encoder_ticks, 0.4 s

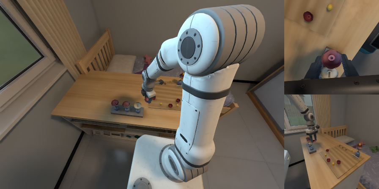R joints -29 17 128 -1 36 84, 406 193 173, 0 -1 -100, -81 -59 0, 45. Torso joints 533. Base. Camera -3 163 757, 60 11 -79, 17 -98 0
1714,2238,3502,2041,2455,3003,45,533,0,0,2048

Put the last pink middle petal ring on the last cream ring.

1630,2248,3481,2050,2465,3078,35,533,0,0,2048
